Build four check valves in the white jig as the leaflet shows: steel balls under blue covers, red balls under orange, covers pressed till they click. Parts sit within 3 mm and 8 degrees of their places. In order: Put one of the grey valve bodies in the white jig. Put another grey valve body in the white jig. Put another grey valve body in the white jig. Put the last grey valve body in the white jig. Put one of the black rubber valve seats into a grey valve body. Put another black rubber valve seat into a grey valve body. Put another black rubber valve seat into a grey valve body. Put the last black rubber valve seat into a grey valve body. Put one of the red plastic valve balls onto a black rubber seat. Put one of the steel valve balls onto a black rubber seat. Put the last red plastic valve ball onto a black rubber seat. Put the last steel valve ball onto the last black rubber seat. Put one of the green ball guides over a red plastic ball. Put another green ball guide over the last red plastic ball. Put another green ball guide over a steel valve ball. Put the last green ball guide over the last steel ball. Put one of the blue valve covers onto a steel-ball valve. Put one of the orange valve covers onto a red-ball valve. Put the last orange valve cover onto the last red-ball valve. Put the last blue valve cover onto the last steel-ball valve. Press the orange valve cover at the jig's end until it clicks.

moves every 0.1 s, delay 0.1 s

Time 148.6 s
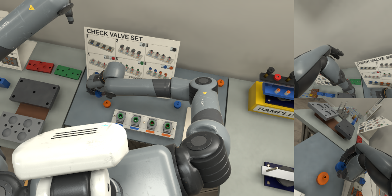C566 R438742366499600501402499520026t516525623i525567624m506567624r487541561e547671331 L436631389500600501521501402096t517513622i529394623m506393625r482393621e381623308

R535497464
R534499465m500482493
R532499467r500501499
R529500470
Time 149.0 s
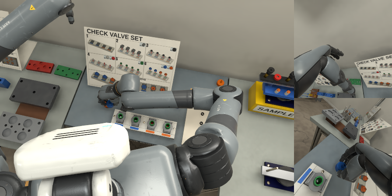C566 R455739350499600502402499520026t516525623i525567624m506567624r487542557e565671323 L437631389500600501520501402096t517513622i529394623m506393625r482393621e381623308

R522502478
R514504485
R507503493
R502501498t506536485
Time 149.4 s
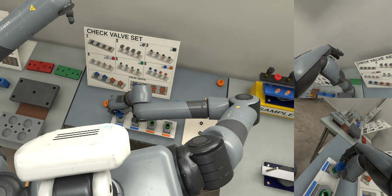C566 R465739340499600501402498521025t516525623i525567624m506567624r486542557e575670315 L437631388500600501521501402096t517513622i529394623m506393625r482393621e381623308

hold
hold
R499503500
R499505500
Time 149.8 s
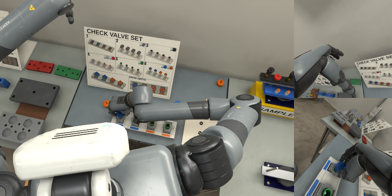C566 R465739339499600501402499520025t516525623i525567624m506567624r486542557e575670315 L437631389500600501521501402096t517513622i529394623m506393625r482393621e381623308

R499506499
R499506500
R500505500
R500505500
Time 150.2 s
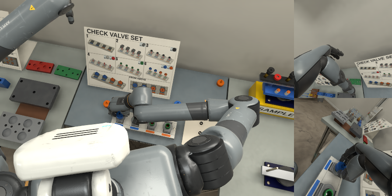C566 R465742339499600501402499520025t516525623i525567625m506567624r486542557e574671315 L437631389500600501521501402096t517513622i529394623m506393625r482393621e381623308

hold
hold
hold
R500502500
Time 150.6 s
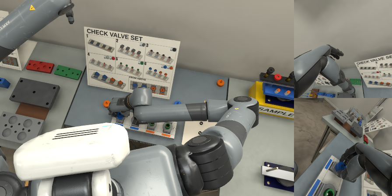C566 R465743339499600501402499520025t516525623i525567624m506567624r486542557e574672314 L437631389500600501521501402096t517513622i529394623m506393625r482393621e381623308

R500506500t507536486m500482492
R500509500
R501511500
R501514499
